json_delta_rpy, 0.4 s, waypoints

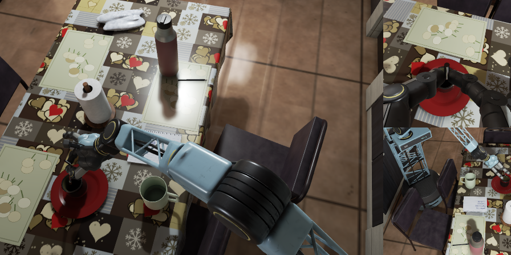R 918 484 274, 35 65 -68, 88 -48 0, 2, tips 0 -15 175, 30 96 176, 0 10 178, -30 108 170. Camera 365 343 1281, 41 -24 -88, -51 -86 0

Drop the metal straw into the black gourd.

{"arm": {"position": {"x": 8.7, "y": 1.6, "z": -47.7}, "rotation": {"roll": 0.7, "pitch": -0.4, "yaw": -0.2}, "grip": 0.00, "thumb": {"thumb_x": 0.0, "thumb_y": 7.6, "thumb_z": -3.3}, "index": {"index_x": 0.0, "index_y": -0.2, "index_z": 0.1}, "middle": {"middle_x": 0.0, "middle_y": -12.5, "middle_z": -5.5}, "ring": {"ring_x": 0.0, "ring_y": 0.6, "ring_z": -0.2}}}
